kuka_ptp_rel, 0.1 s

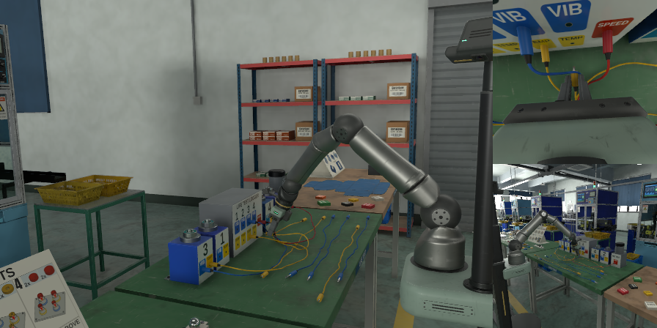R joints -1 43 -26 96 52 30 -57, 656 -162 49, 41 0 -91, -1 -100 0, 12. Torso joints 519. Base. Camera 52 1442 587, 40 -91 -15, -92 -40 -3

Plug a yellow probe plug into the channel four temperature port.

PTP_REL {A1 -1.35, A2 -1.39, A3 -2.22, A4 1.39, A5 -2.94, A6 2.62, A7 2.14}
GRIP(0.1)
